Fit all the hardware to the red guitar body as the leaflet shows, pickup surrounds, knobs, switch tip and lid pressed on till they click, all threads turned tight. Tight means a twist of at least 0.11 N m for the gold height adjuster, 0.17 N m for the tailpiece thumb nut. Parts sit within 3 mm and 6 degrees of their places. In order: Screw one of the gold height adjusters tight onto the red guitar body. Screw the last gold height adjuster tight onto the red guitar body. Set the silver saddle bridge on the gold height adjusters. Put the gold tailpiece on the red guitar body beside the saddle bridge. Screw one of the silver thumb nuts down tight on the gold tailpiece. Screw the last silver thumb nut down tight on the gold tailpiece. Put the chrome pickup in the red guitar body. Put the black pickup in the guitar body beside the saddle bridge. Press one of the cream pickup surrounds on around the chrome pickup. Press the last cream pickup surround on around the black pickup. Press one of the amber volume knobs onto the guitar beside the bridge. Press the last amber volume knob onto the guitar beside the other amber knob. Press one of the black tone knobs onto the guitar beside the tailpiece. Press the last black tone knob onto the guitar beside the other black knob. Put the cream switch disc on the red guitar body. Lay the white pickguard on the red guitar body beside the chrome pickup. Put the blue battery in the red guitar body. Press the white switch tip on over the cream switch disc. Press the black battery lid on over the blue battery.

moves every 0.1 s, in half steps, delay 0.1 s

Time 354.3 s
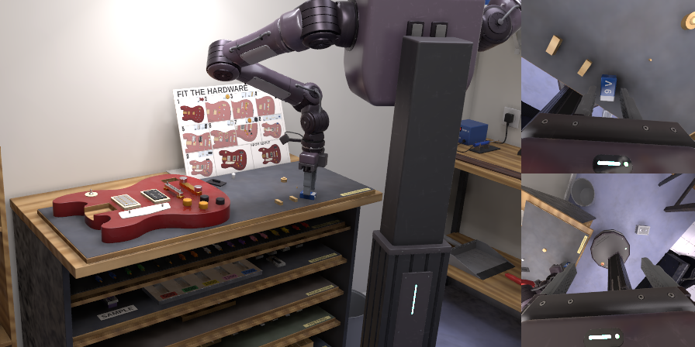C519 R629570727500600500594500467110e701494703 L546669706500600500536500593039e481569685

L499502497
hold
L501500498500500500461
hold
hold
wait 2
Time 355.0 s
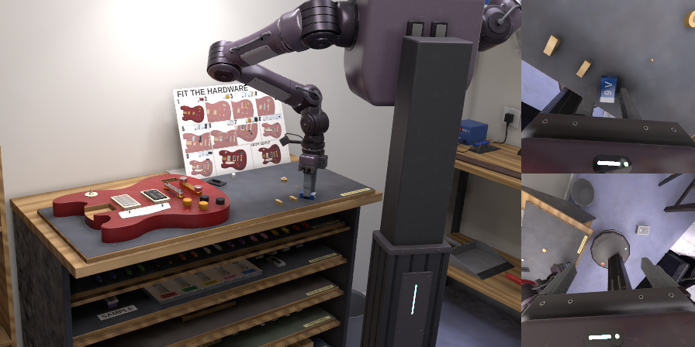C519 R629570727500600500594500467110e701494703 L547669706500600500536500593025e481569685

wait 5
L497500498
hold
hold
hold
L499484497
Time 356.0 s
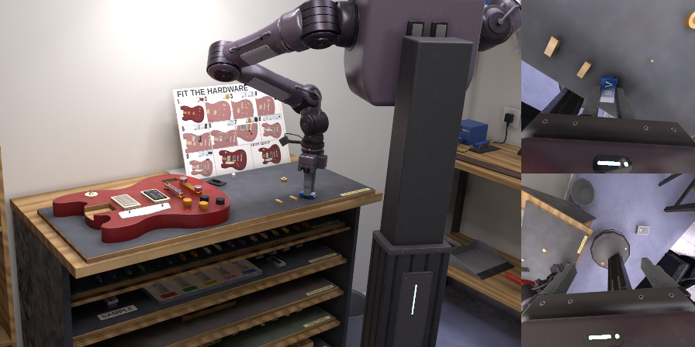C519 R629570727500600500594500467110e701494703 L546669706500600500536500593025e481569685

L499464497
L495436497501502498500
L488418497498506499500
L466422496497524501500
L442436497500542500500
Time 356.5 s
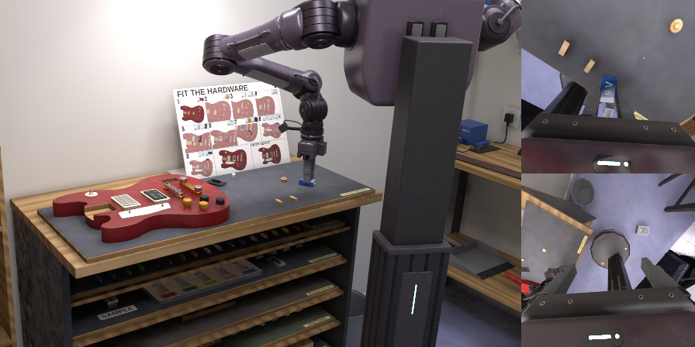C519 R629570727500600500594500467110e701494703 L544654706501600500540500592025e476561682

L425456497500550500500
L415476493500550500500
L412490494500552500500
L413496497500552500500
L415498498500552500500
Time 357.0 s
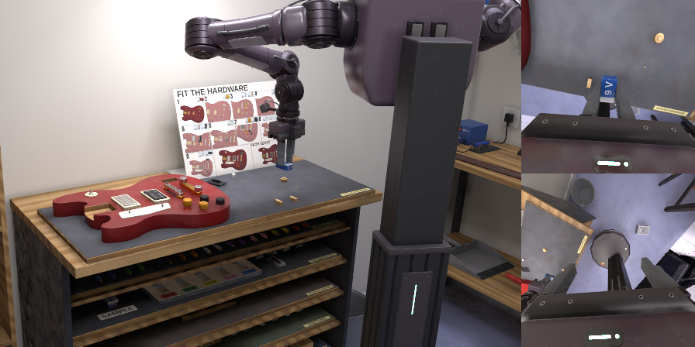C519 R629570727500600500594500467110e701494703 L520646705501600499580500559025e466550662

L413500497502552501500
L413500497502552501500
L414498495500554500500
L414498495500554500500
L413498497502552501500
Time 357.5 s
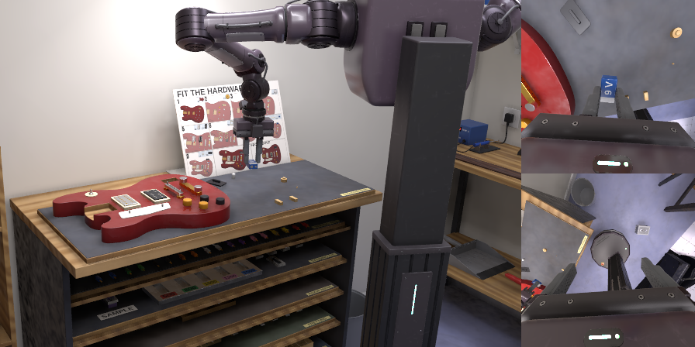C519 R629570727500600500594500467110e701494703 L498646704500600499598500518025e464543646

L413498497502552501500
L414498495499554502500
L414500495499554502500
L416498496500552500500
L416498496500552500500
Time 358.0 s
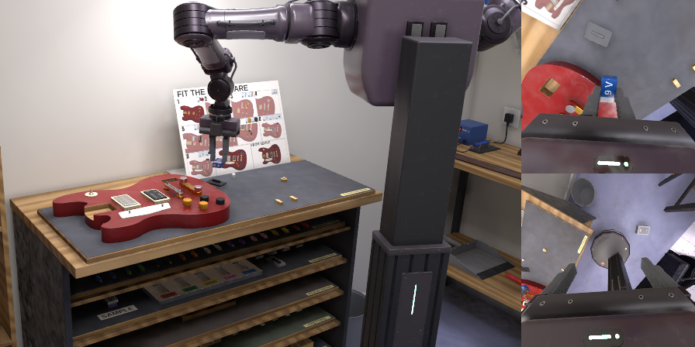C519 R629570727500600500594500467110e701494703 L471646703500600499593500464025e464541639

L416498496502554501500
L414500495502554501500
L416504496499552502500
L425520497499544502500
L439538497500534500500
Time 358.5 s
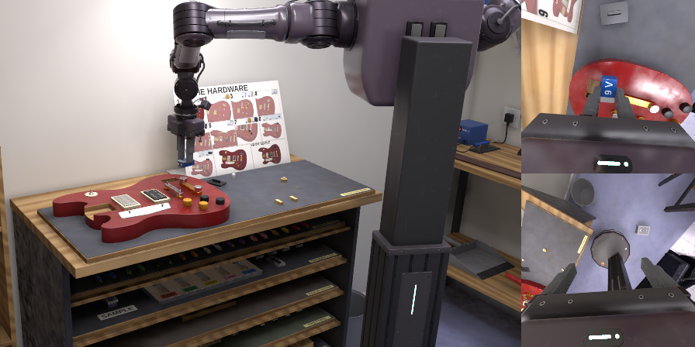C519 R629570727500600500594500467110e701494703 L449647703500600499569500427025e464542641

L463542497502518501500
L487534498e498506525
L499516497
hold
hold
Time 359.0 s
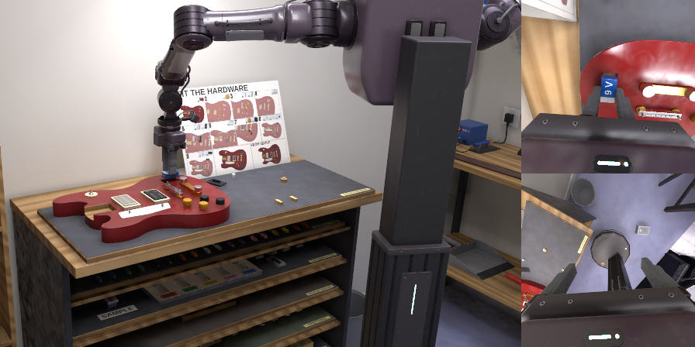C519 R629570727500600500594500467110e701494703 L442656703500600500560500420025e464543646

L504498498
L504498498500502500500
L503498499
L501502498498500499500
L501508496
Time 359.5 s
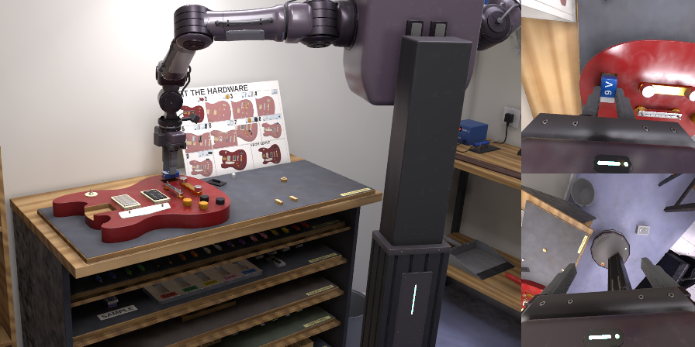C519 R629570727500600500594500467110e701494703 L442656703500600500559500419025e464543646

L501508496
hold
hold
hold
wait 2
L504496501
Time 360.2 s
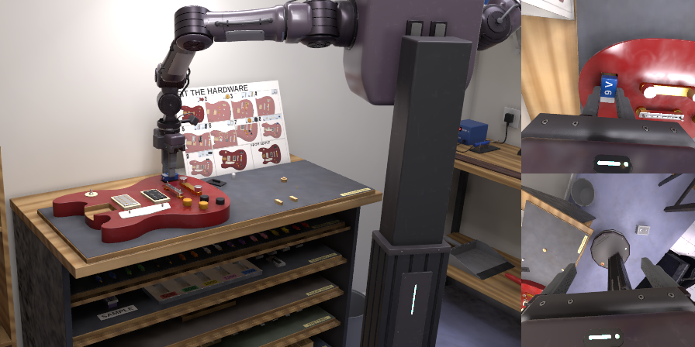C519 R629570727500600500594500467110e701494703 L442658702500600499559499420025e464544647

hold
L504496498
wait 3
L503500499
L503502499503500499500
L503504499
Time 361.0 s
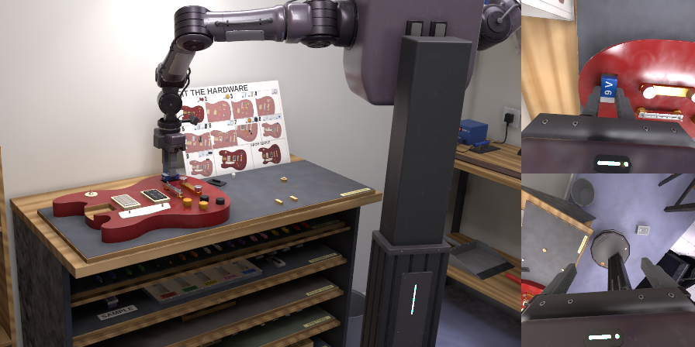C519 R629570727500600500594500467110e701494703 L442658702500600500559499420025e464544647

L502506497
L502508497
L501510498
L503510499
L503508499
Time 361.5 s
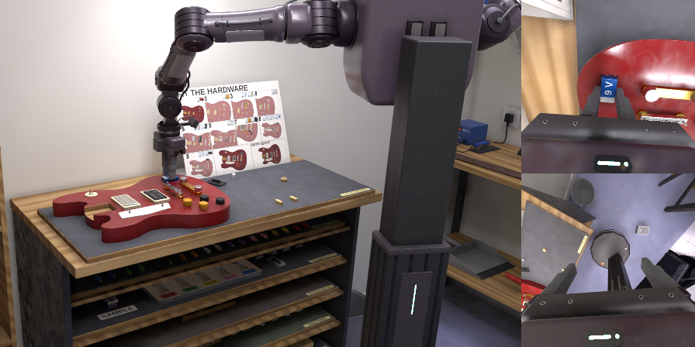C519 R629570727500600500594500467110e701494703 L442661702501600500559500420025e464545648

L503504499
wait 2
L502498497500500500510
L502498497500500500508
hold
L503498499
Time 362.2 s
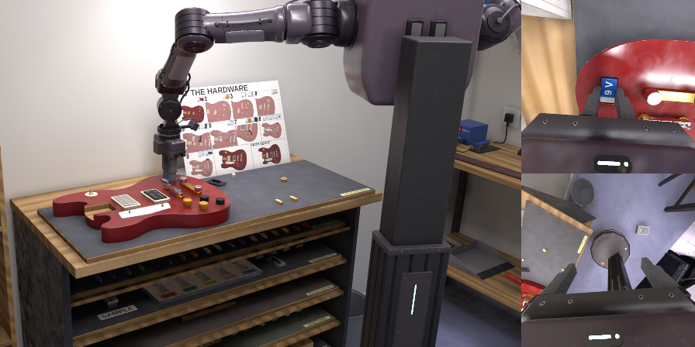C519 R629570727500600500594500467110e701494703 L442662702501600500559500420025e464545648

hold
hold
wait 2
L501480498499500502500
L504460501499498502492
L520450513499488502500
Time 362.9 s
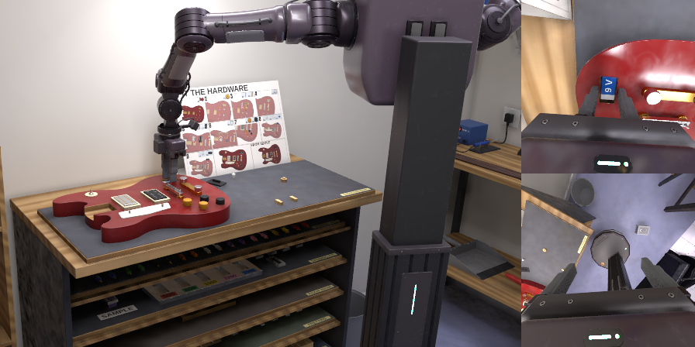C519 R629570727500600500594500467110e701494703 L442659703500600500560500420033e464544647

L538450526500476500500
L551466539500462500500
L556484545500450500500
L560496548500446500500
L556498545500446500500
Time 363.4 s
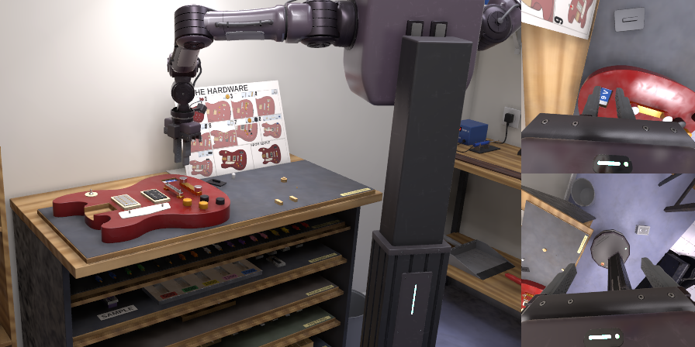C519 R629570727500600500594500467110e701494703 L455651713500600500585500448025e464544650

L559498545500448500500
L559498545500446500500
L559500545500446500500e507510551
L559500545500446500500
L560500548500446500500
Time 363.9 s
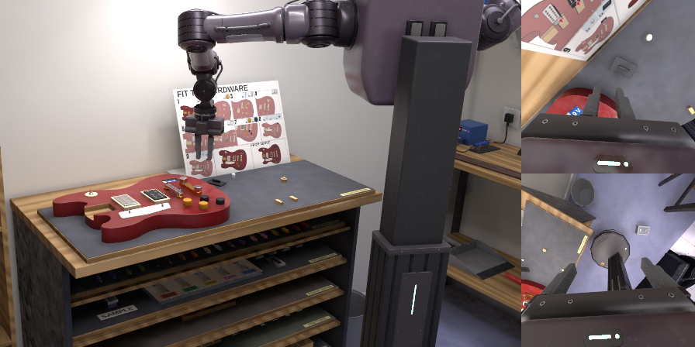C519 R629570727500600500594500467110e701494703 L469651725500600499600500492025e465547662

L559506545500446500500
L556510545502446501500
L554518541500448500500
L551532539500458500500
L542546534500470500500
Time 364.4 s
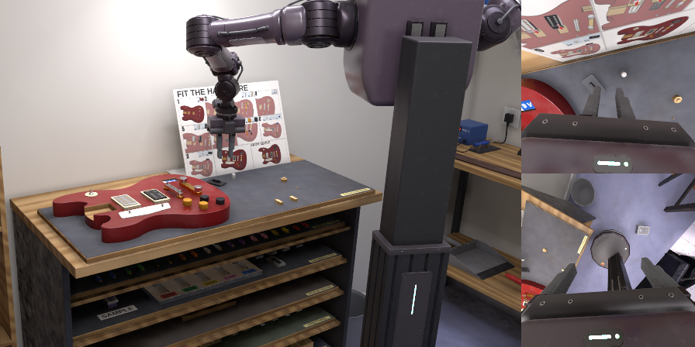C519 R629570727500600500594500467110e701494703 L485656739500600499590500543025e470554675

L526546518500484500500
L511536505
L501518498502500501500
L499504497
hold
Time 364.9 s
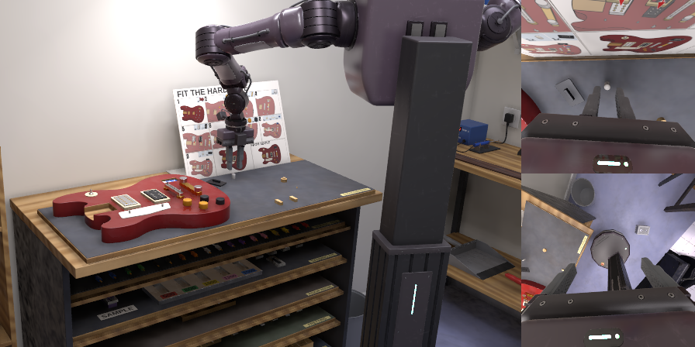C519 R629570727500600500594500467110e701494703 L489664742500600499587500550025e474558679

hold
L501514498
L501530498
L501530498
L501522498
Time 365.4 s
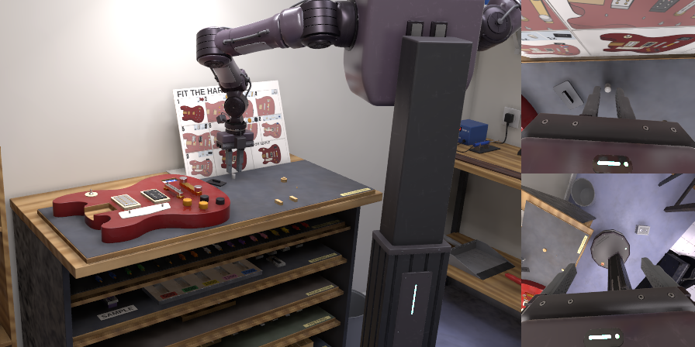C519 R629570727500600500594500467110e701494703 L488669742500600499587500550025e475561681

L502512497
hold
hold
L501498498502500501475
hold
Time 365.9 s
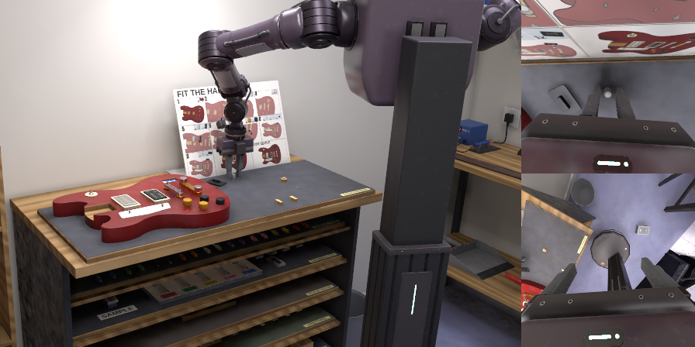C519 R629570727500600500594500467110e701494703 L489671742500600500587500550025e475561681

L501498498500500500500
hold
L501498498
hold
hold
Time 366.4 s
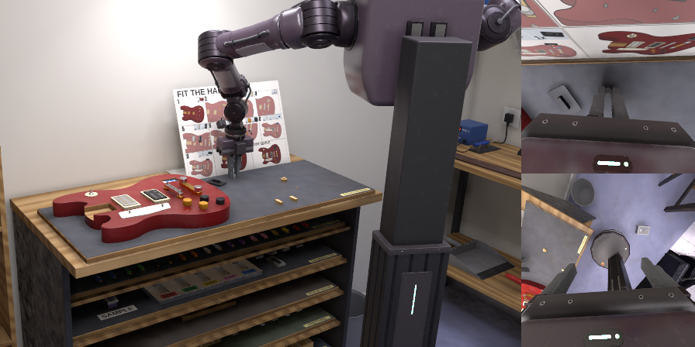C519 R629570727500600500594500467110e701494703 L488671742500600500587500550011e475561681

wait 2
L501482498
L501460498
L496432495500496500500
L488414485500492500500
L464416468500476500500
